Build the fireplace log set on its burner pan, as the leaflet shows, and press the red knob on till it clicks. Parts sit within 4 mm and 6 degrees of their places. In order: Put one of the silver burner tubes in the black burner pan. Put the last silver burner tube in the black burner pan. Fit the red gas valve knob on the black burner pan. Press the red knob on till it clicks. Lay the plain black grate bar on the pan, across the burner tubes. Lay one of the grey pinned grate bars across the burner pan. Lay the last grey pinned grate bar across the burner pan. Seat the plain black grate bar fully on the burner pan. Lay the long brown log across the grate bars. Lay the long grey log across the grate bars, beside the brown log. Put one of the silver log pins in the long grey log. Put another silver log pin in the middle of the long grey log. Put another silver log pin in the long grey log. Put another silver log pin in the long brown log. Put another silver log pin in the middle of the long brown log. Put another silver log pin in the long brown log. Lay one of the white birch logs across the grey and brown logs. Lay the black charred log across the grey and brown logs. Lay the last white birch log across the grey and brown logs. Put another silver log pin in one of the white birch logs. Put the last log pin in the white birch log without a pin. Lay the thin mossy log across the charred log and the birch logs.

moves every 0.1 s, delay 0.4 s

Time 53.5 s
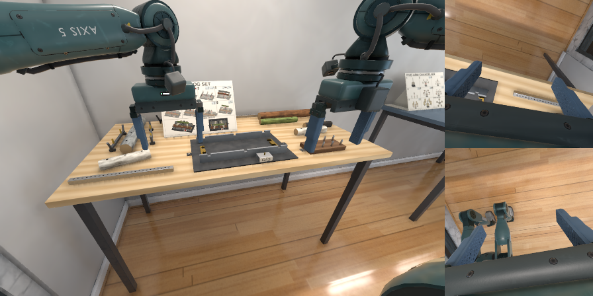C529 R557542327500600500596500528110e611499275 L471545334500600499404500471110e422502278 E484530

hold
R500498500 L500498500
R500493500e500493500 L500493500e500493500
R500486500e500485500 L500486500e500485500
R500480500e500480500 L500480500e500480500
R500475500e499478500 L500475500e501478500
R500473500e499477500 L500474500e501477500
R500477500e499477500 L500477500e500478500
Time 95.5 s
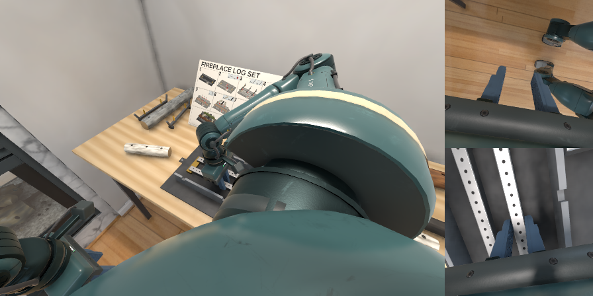C545 R501626328519598490452501412019e555541353 L434610267509598515587499450040e389535199 E441546

R500502500500500501513
hold
hold
hold
R500497500
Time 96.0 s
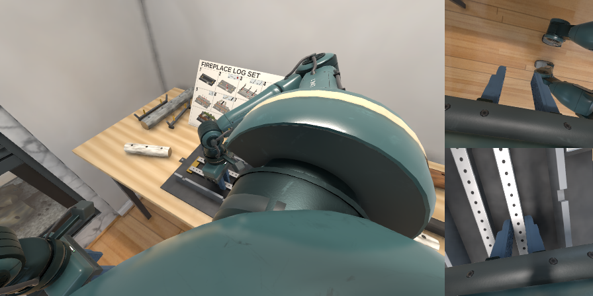C545 R501626328519598490452500412019e557541352 L434610267509598515587499450040e389535199 E441546

R502485501
R505473503501502501516
R518469508503507504500
R533473515506513506500e560487459
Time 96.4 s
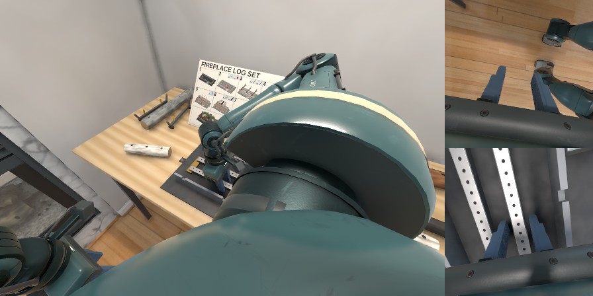C545 R502626327518598490452500412032e557541352 L434610267509598515587499450040e389535199 E441546

R544482520507517508500e569489440
R548490522507519509500e563490429
R552496524508520510500e553487421
R552499525508519511500e539490421
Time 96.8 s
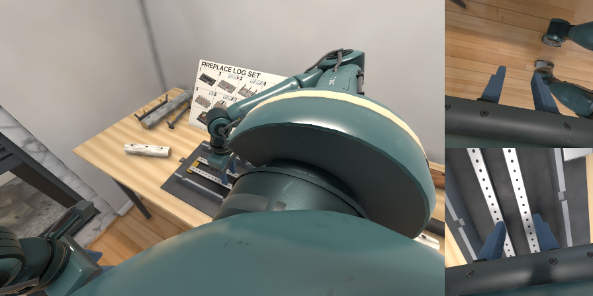C545 R507616330514599492446501416047e566538347 L435610267509598515587499450040e389535199 E441546

R552501526507516512500e526489428
R552502528508513512500e513475444
R551503531511506511500e503464463
R550503533514499510500e496464480
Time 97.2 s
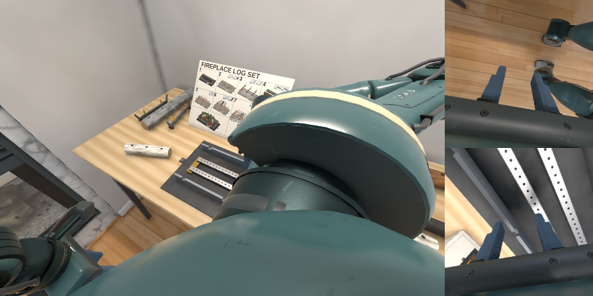C545 R528612340499600502424500435048e592533318 L434610267509598515587499450040e389535199 E441546

R544503534516493508500e495474492
R539503536518488506500e498491497
R534502540518489506500e503512498
R532500547516494510500e508537495
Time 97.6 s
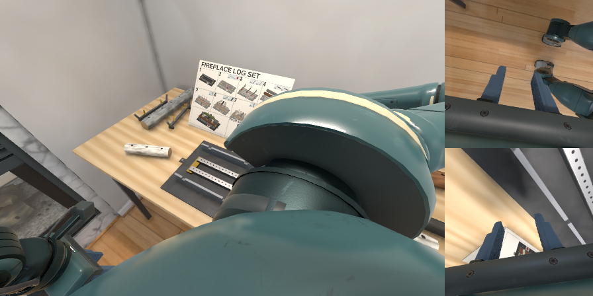C545 R550613353482597516417494445048e599523294 L434610267509598515587499450040e389535199 E441546

R528498553512500514500e507548503
R523496556507505518500e503551515
R516496559504506518500
R508499562505504514500
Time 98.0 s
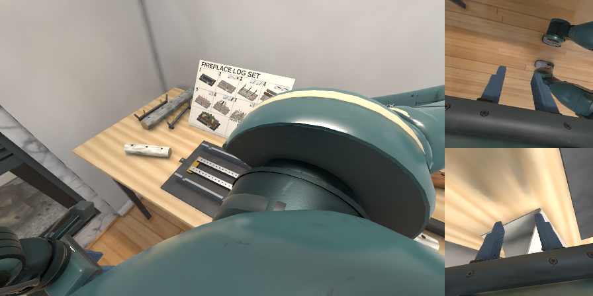C545 R567613369469588536425501434048e599519291 L435610267509598515587499450040e389535199 E441546

R499503561507499508500
R490508559510494501500
R486510550510492496500e476528542
R486509536509493494500
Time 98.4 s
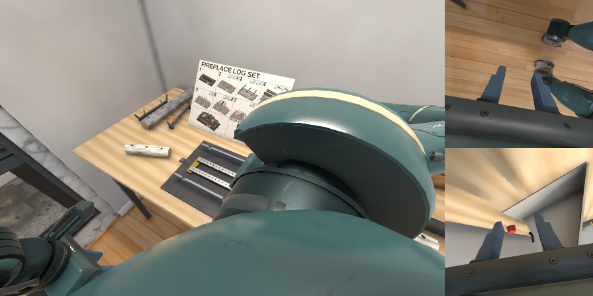C545 R576612393451574546423488438048e600541297 L434610267509598515587500450040e389535199 E441546

R491506521506496495500
R496503509503498497500
hold
hold
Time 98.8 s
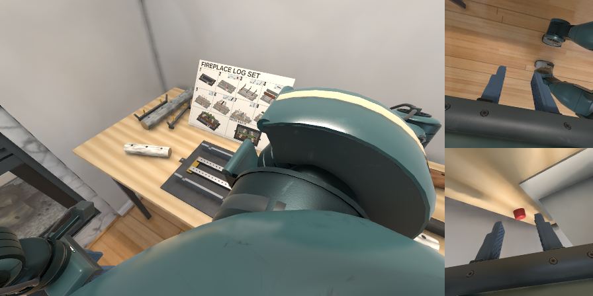C545 R572615416446567551428495430048e591555316 L435610267509598515587499450040e389535199 E441546

hold
R492503507
R483506515
R476508521
R475510523499501499500
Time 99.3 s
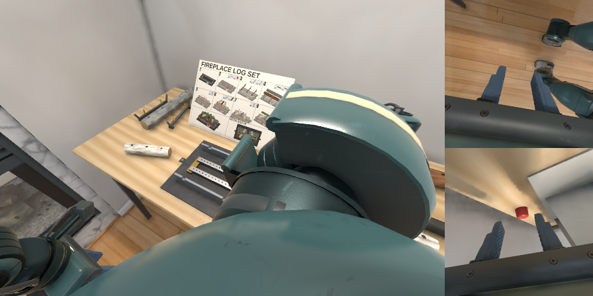C545 R570617420446567552430500428048e588557321 L434610267509598515587500450040e389535199 E441546

R475510523
R477511522
R485513515e479513515
R492514508e482519507
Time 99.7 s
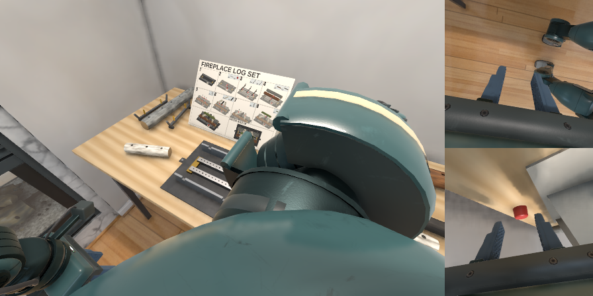C545 R564619425446567552430500428048e584559326 L434610267509598515587499450040e389535199 E441546

R497511503e489514502
hold
hold
R500499500500500500460
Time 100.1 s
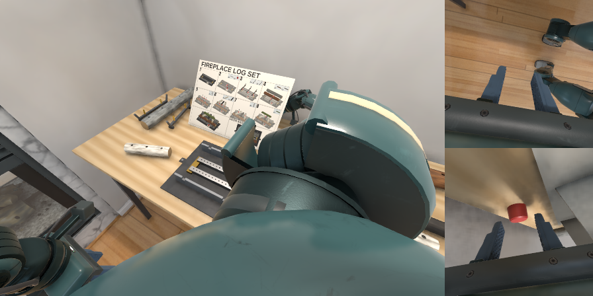C545 R555624434447567552430500428048e575562335 L435610267509598515587500450040e389535199 E441546

R500500500500500500460
R500500500500500500460
R500500500500500500460
hold
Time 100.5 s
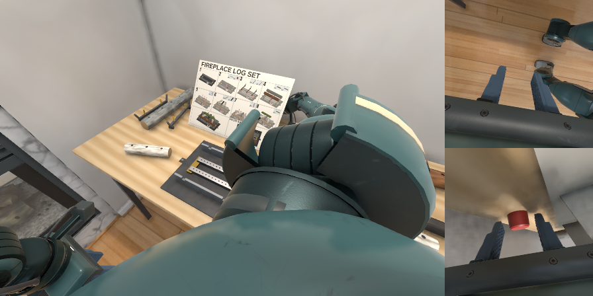C545 R554627434447567552430500429048e572566336 L435610267509598515587499450040e389535199 E441546

hold
hold
hold
R505488496501497499500e507498494
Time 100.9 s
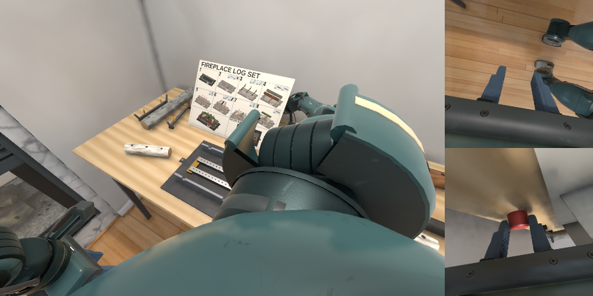C545 R554627434447567552430500429030e572565336 L435610267509598515587499450040e389535199 E441546

R512477490502493498500e514494489
R526481477505485497500
R538490467509477495500
R544498460511472494500
R542501455512471493500
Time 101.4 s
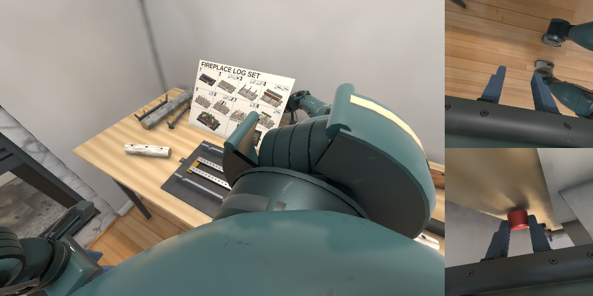C545 R555624433446568551432501427029e573565335 L435610267509598515587499450040e389535199 E441546

R532501449511470490500
R521499444510470487500
R509496441509470485500
R500495441508471484500
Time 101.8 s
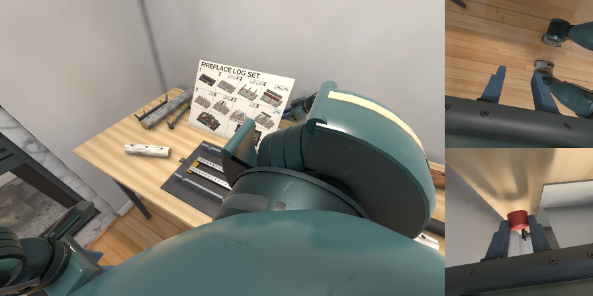C545 R571620419437567539461516409029e578564331 L434610267509598515587499450040e389535199 E441546

R493493439506471483500
R488492436504470483500
R485491435502469485500
R483491436500468487500e512460469
